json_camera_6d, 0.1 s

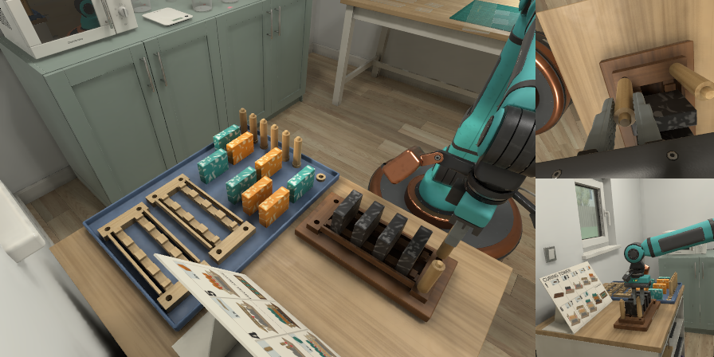R 357 107 610, 1 71 70, -65 53 -54, 21. Camera 1436, -1 -71 -70
{"arm": {"position": [0.357, 0.107, 0.610], "rotation": [0.757, 0.454, -0.470, -0.653, 0.533, -0.538], "gripper": 0.021}}

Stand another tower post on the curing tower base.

{"arm": {"position": [0.357, 0.114, 0.617], "rotation": [0.757, 0.454, -0.470, -0.654, 0.533, -0.538], "gripper": 0.000}}
